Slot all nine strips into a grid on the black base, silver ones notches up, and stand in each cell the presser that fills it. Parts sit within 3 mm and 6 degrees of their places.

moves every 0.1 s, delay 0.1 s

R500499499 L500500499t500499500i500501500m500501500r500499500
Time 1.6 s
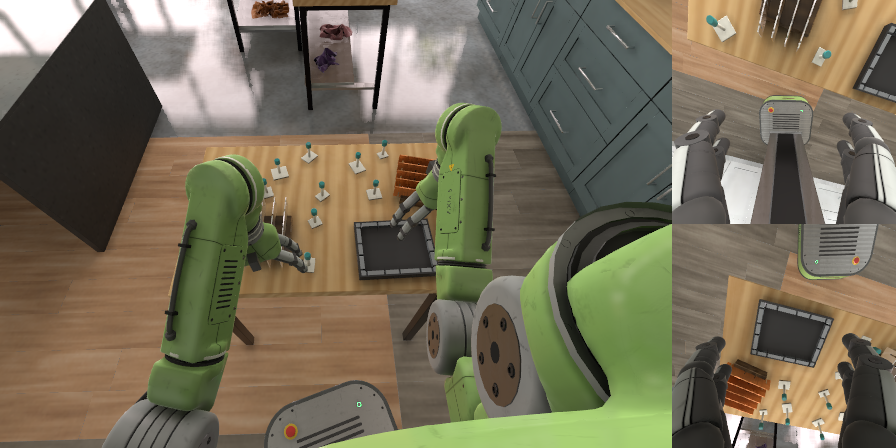C558 R552654346500600500405500469126t518426647i518574647m482574647r482426647e544616274 L465648314500600500595500531126t518574647i518426647m482426647r482574647e451613243

R502497499500501500500 L496501499t500494500i500506500m500506500r500494500
R505495499500502500500 L491502498500499500500t500488500i500512500m500512500r500488500
R514495500500504500500e503501504 L481509498t500489500i500511500m500511500r500488500e498500498
R524496501500507500500 L470518498500498500500t500491500i500511500m500511500r500489500
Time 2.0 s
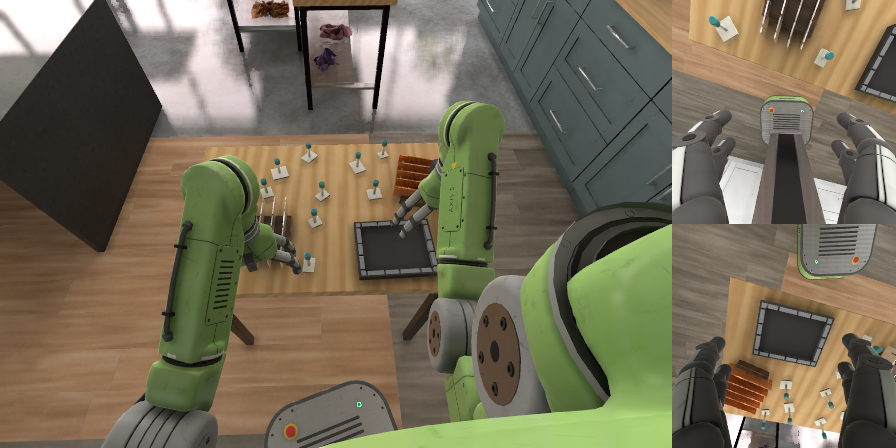C558 R554653347500600500404500471126t518426647i518574647m482574647r482426647e544615275 L461649314500600500595500532110t518563647i518437647m482437647r482563647e450613242

R530500502500509500500 L458526498500497500500t500494500i500511500m500511500r500489500
R531504502500510500500 L448530497501496500500t500495500i500511500m500511500r500489500
R527509501500509499500 L442530497501495500500t500495500i500511500m500511500r500489500
R520511500501506499500 L439527497500495501500t500493500i500511500m500511500r500489500
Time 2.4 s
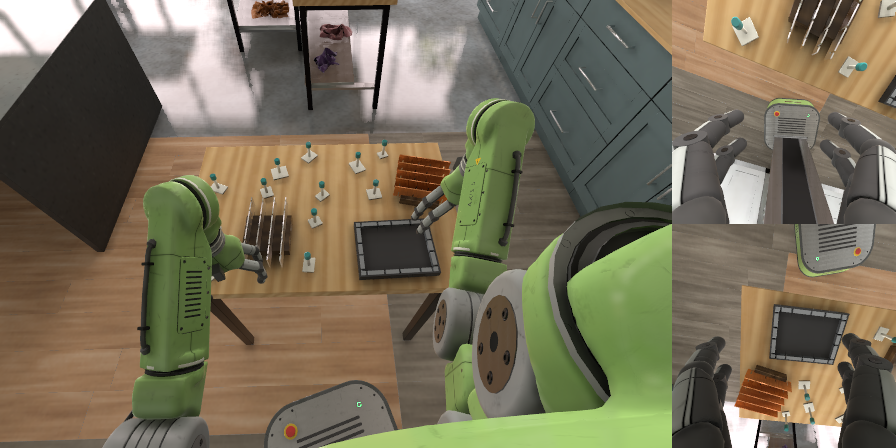C558 R567655348500600499401500485126t518426647i518574647m482574647r482426647e547617278 L438662313501600500592499538087t518555647i518452647m482452647r482548647e447620240

R511510500501503499500 L437522497500495501500t500492500i500511500m500511500r500489500
R505508499e501502499 L435519497500495501500t500491500i500511500m500511500r500488500
R502505499500501500500e500497498 L436516497501495501500t500491500i500512500m500512500r500488500e486509511
Re500499499 L438514497501495501500t500491500i500512500m500512500r500488500e491506507
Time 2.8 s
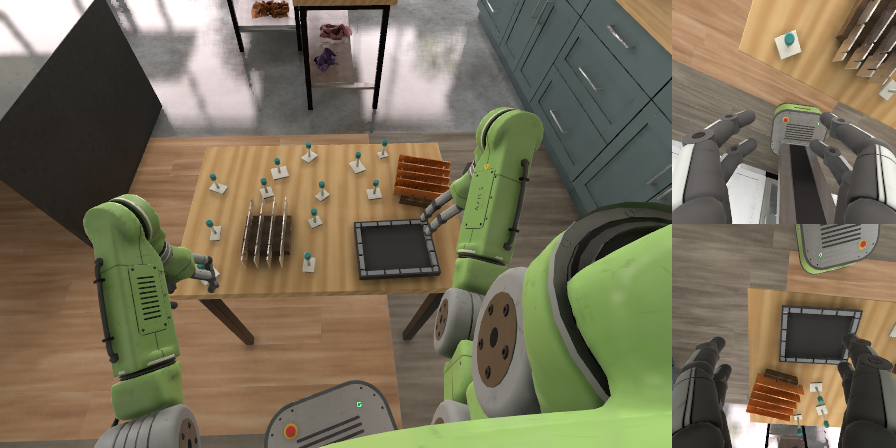C558 R570658348500600500401500487126t518426647i518574647m482574647r482426647e548618277 L416669313501600500590499544066t518545647i518463647m482463647r482536647e442623243

L444513497500496501500t500492500i500512500m500512500r500488500
L451511498500497501500t500490500i500513500m500513500r500487500
L461512498500497502500t500488500i500513500m500513500r500487500
L471512498t500487500i500512500m500512500r500488500
